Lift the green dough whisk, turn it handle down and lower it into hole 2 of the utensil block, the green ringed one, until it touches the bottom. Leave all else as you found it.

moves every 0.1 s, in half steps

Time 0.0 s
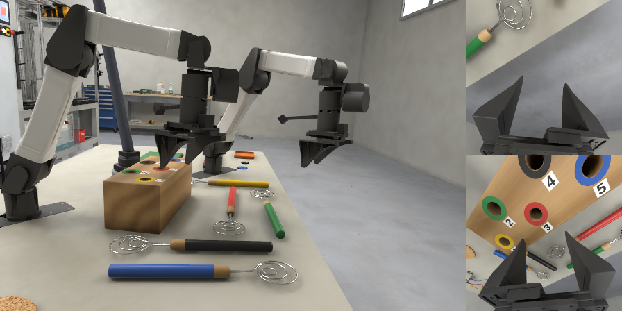C512 R469544432498600501564501577075 L557549470499600500565501576075

L500500500500500500471
R502488490501500497500 L498496496496504497500
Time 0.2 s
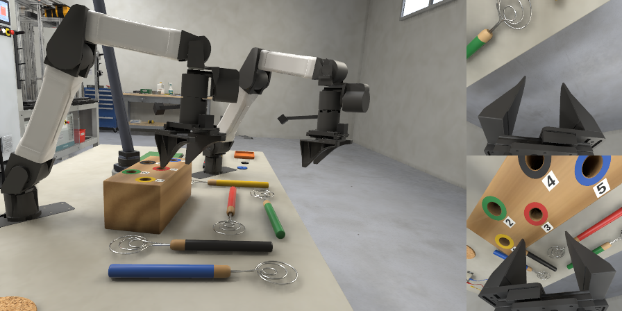C512 R469544432498600501564501577075 L557549470499600500565501576066

R502470474501498493500 L495492491488512495500
R503460449 L486490482481524489500
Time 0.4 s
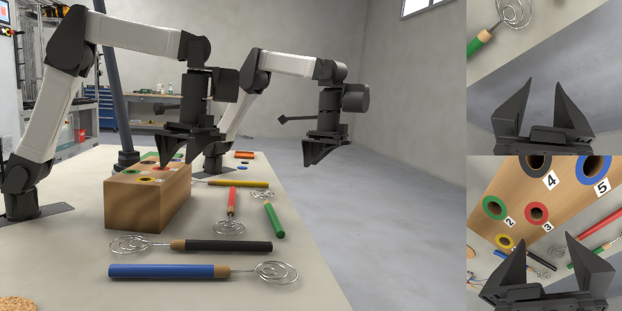C512 R469544431498600501564501577075 L556550469499600499566501575046

R504456419502498490500 L477490473473534487500
R501458396 L465486457467542483500
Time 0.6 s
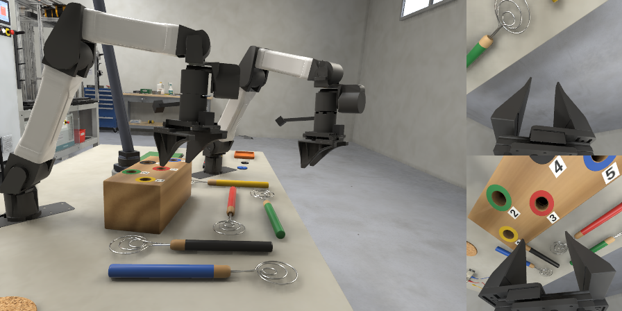C512 R470542425500600501565499576075 L554550470500600496570503571046

R493464385500496491500 L455486438462546479500
R484470385 L443494424462548479500
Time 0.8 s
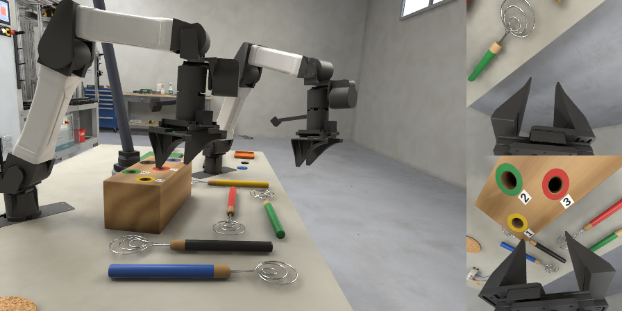C512 R470541418500600501566499575075 L551550468502600491576505565046

R477472390498490492500 L433502413460548480500
R471478391 L426506408460548480500
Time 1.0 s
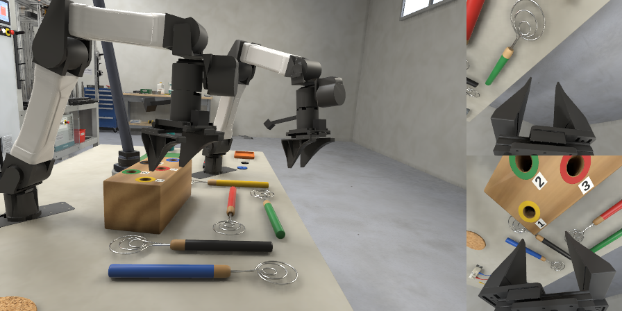C512 R469541407501600501567499575075 L544551462504598482584506553046

R467486391 L421510403460548480500
R461492389497490495500 L423510402460546480500
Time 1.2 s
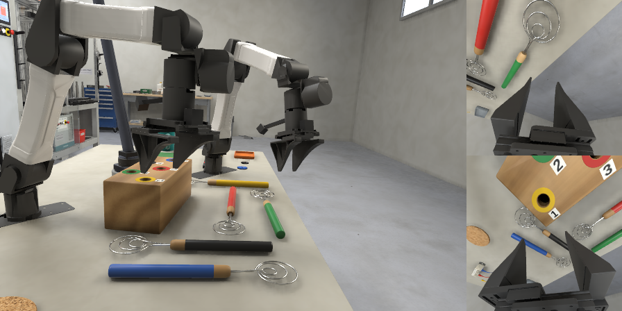C512 R467540401502600501566498575075 L539552458504597477589507546046

R457496390 L423512402458546479500
R454500393498490496500 L430514408458544479500
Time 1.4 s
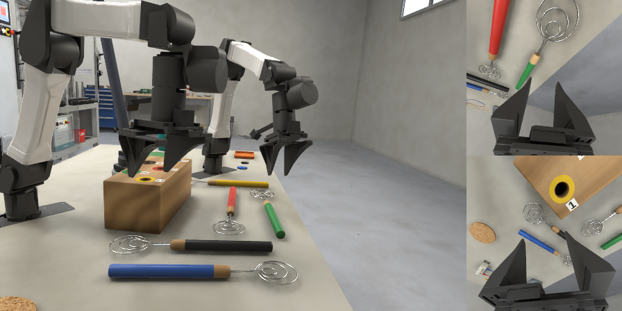C512 R463540391502600500567498575075 L531555451505595468594507533046

R452498394497490495500 L441516416458544479500
R448498399 L455516426459542481500
